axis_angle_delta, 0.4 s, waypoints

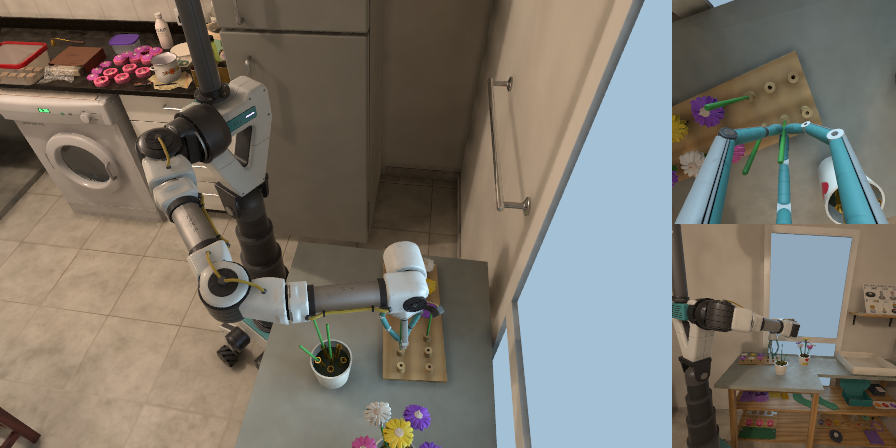R 612 -52 80, 4 0 -100, -29 -96 -1, 3, tips 0 -8 199, 7 4 199, -7 4 199. Base. Camera 907 -568 1127, -47 50 -73, 76 65 -5

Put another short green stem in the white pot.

position: -0.1 -0.1 2.3; rotation: 0.38 0.67 0.64 0.4; gripper: 0.0; thumb: 0.0 0.4 -0.2; index: -0.5 -0.3 -0.3; middle: 0.5 -0.3 -0.2
